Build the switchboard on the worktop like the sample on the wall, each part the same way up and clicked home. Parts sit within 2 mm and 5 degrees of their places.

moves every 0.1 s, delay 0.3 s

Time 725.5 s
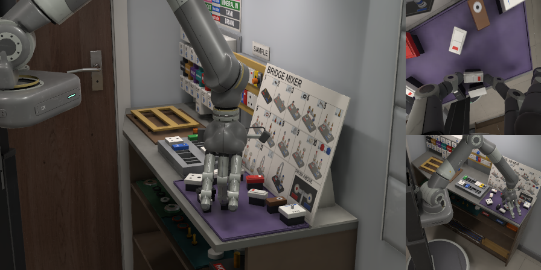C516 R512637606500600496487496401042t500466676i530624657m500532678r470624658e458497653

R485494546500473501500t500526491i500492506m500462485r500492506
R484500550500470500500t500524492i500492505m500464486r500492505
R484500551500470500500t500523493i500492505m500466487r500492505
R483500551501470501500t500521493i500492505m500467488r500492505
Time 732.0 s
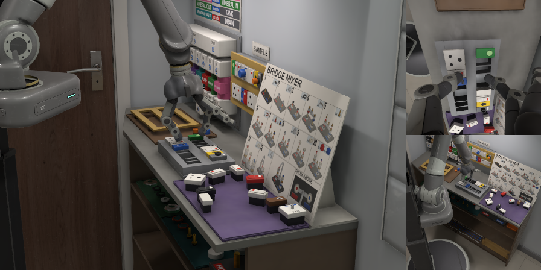C516 R489631703513599504596486526049t500463676i530623658m500536678r470623659e431480678

R500493488t500506500m500494500
R502486475t500507499m500494500
R503488460500501501500t500503499m500498500
R505495450t500511497i500499501m500486496r500501499
R506500446500501502500t500503500i500501498m500498500r500503497
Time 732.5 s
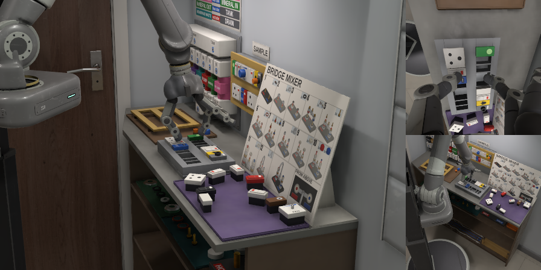C516 R489630702514599504596486526048t500462677i530625657m500533678r470622659e430478676

R506500445t500509498i500499500m500488497r500501499
R505500445499500502500t500498501i500503497m500505502r500505496
R506500446499501502500i500503497
R506500446499501502500i500503497r500503497
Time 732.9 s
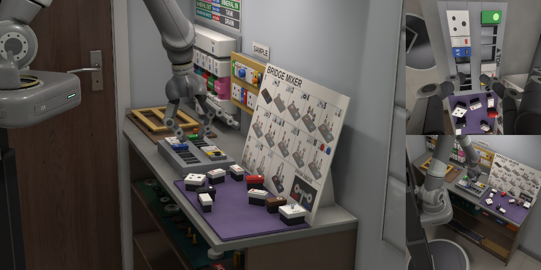C516 R492626681512599503596487525028t500472675i530622659m500523677r470621660e431475663

R506500445i500503497r500501499
R506500445499501502500i500503497m500501500
R506500446i500503497
R506501446500501502500
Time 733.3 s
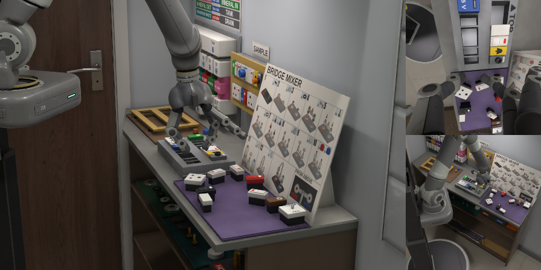C516 R494626657510599503596490524032t500471676i530619662m500527678r470624657e434474650

R506500446i500503497
R505500445499500502500i500505496
R505502447
R506509453499501501500
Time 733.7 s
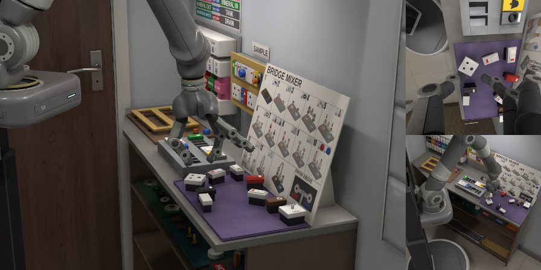C516 R497626633507600502597492523034t500470676i530616664m500527678r470625657e437476637

R504517461499501501500i500505496
R502519478i500504496
R501517493
R500510500i500504496
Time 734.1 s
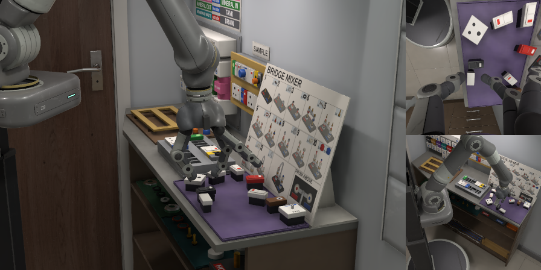C516 R500627612505600502597495523034t500470676i530620662m500527678r470625657e440480626

hold
hold
hold
hold
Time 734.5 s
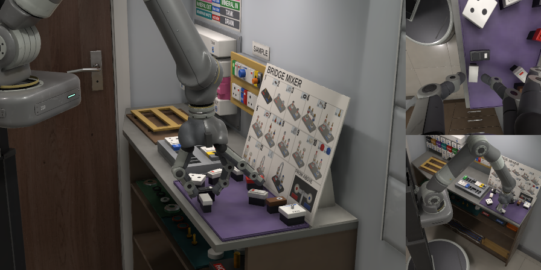C516 R501635604504600501597496523034t500470676i530621661m500527678r470625657e444485622

R501508501500500501500t500505500i500503497m500495500
R501515501m500494500
R501512500t500506500
Rt500506500i500504496m500494500
R500499500t500504499i500504496m500494498r500499501
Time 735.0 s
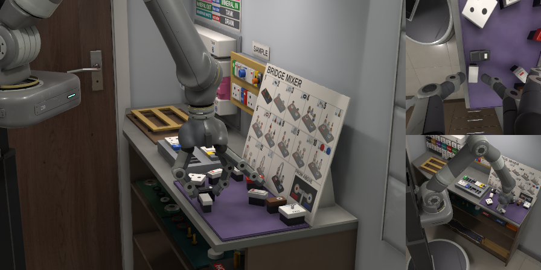C516 R501636604504600501597496523033t500471676i530621660m500527678r470625657e445486622

R500497500t500515495i500501499m500477491r500495504
R501483500t500525489i500498502m500463481r500493506
R500467502500501500500t500526488i500495504m500463480r500493506
R497462513500508500500t500524490i500493505m500466483r500492506
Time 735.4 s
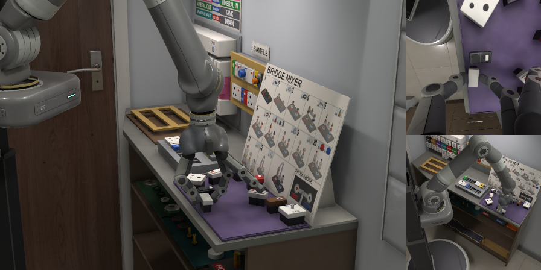C516 R501639604503600501597496523020t500477676i530620661m500521678r470625657e447488621

R495468527500517500500t500521491i500493505m500468485r500492506e484479531
R495483542500525501500t500519492i500493505m500470486r500492506e490485539
R494495552500531501500i500493505m500471487r500492505
R493500555500534501500t500518493m500472488r500492505
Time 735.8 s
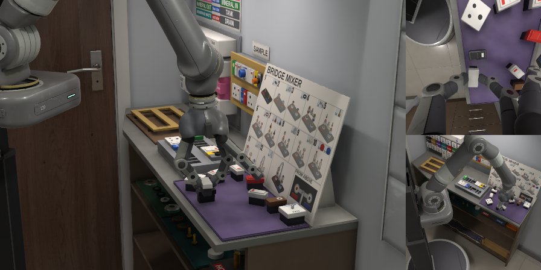C516 R500628606504600501598496518016t500479675i530614666m500519677r470617664e440481625

R492500555500534500500t500517493i500498501m500473488r500494504
R492500555500533500500i500501499m500474488r500493504
R492500555500533500500t500516494m500474489r500495502
R493500555500534501500i500498501m500475489r500498501
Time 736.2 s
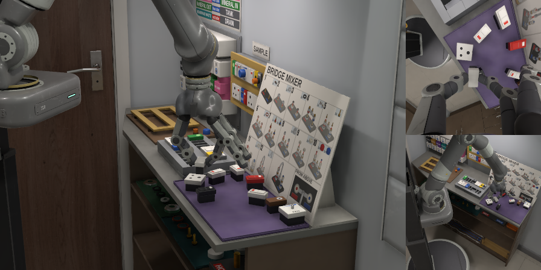C516 R498623627503600499596497474017t500479675i530607671m500519678r470606671e437476643

R493500555500534501500i500496502r500498501
R493501553500532500500r500496502
R493504548500529500500t500515494i500496502m500476490r500497501
R495509531500519500500i500496502r500498501
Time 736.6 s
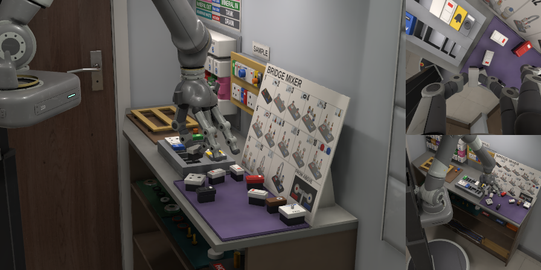C516 R494623651502600498571497430017t500479675i530607671m500519678r470600674e433475661

R498512514500509500500i500496502r500498500
R500512503
R500510500501500499500i500497501r500498501
hold
